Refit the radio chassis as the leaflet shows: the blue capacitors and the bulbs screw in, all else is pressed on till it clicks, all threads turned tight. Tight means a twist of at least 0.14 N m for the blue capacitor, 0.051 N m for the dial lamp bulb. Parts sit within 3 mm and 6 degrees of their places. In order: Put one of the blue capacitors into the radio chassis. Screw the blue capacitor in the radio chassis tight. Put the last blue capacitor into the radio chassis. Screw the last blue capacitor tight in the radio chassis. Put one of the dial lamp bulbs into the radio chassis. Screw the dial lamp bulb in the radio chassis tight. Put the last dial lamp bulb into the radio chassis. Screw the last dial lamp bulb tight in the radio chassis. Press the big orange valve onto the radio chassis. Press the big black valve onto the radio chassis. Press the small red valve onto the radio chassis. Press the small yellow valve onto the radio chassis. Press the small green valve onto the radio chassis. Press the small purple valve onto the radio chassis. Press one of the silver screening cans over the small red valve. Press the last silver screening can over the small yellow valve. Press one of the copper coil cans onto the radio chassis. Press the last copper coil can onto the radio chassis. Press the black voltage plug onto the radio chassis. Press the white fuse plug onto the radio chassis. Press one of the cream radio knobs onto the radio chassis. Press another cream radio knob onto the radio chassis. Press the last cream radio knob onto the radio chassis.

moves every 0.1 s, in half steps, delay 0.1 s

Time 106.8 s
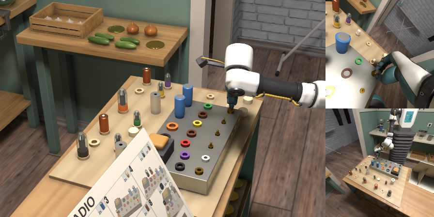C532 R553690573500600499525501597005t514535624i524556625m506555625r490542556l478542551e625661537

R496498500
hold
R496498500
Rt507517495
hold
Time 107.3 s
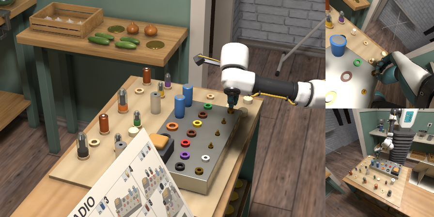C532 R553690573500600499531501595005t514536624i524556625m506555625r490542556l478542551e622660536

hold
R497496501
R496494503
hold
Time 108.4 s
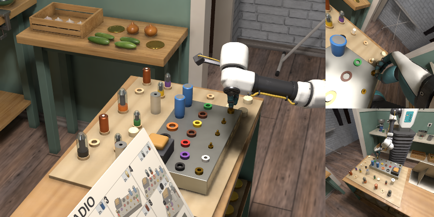C532 R553689573501600499531501595005t514536625i524557625m506556625r490542556l478542551e622660536

Rt504508497i499495498m500498499
R496492503502498501500t500499500i500499500m500499500
R496492503502486501500t500498500i500502500m500502500
R497492501502468501500t500496500i500504500m500505500
R498494499502436501500t501494500i500508500m500508500r500499502l500499501
R499496497502408501500t501495499i500505500m500508499r501497503l501497503
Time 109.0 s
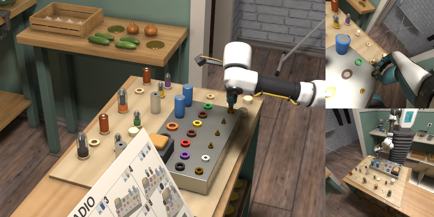C532 R553689574501600499511501599015t514531625i524561625m506561626r490542556l478541551e626661537

R503498499500392500500t501498500m500504500r500498506l501498505
R503496499499390502500t500501500r500499504
R503496499499390502500m500499500r500500503l500500502
R501496498499388502500r500500502l500500502
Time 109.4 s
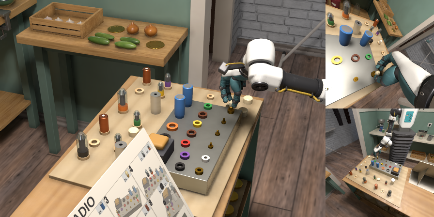C532 R553689574501600500450501587020t515529625i524564625m506565625r490540562l479539556e639663543

R501498498499388502500r500500502
R500498496499388502500r500500502
R500498496499390502500r500500502l500500502
R500496496497390501500r500500502
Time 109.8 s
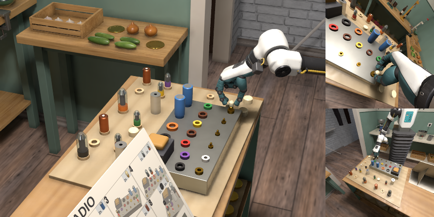C532 R553689574501600501405501530019t515530625i524564625m506564625r490540564l478539557e654656566

R502496496498396499500r500500502
R501496498498402499500l501500501
R499496497497408501500
R496496498497410501500
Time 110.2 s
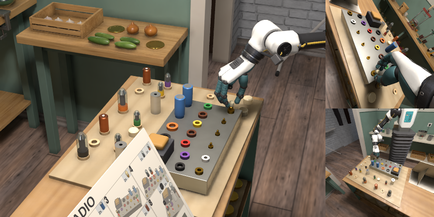C532 R553689574501600502407501462019t515530625i524564625m506564625r490540566l479539559e655639589

R496496498497410501500
R498496499498406499500
R501496498498402499500
R499496497498396499500
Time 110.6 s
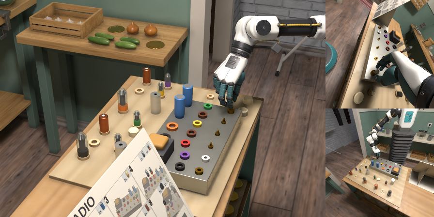C532 R553689574500600501453501412019t515530625i524564625m506564625r490540566l479539559e641636591

R500496496498394499500t500506500i500495500m500496500
R500498496498412499500m500495500
R502504496501440498500t500506500i500494500m500495500
R504504497501468498500t500506500i500494500m500495500
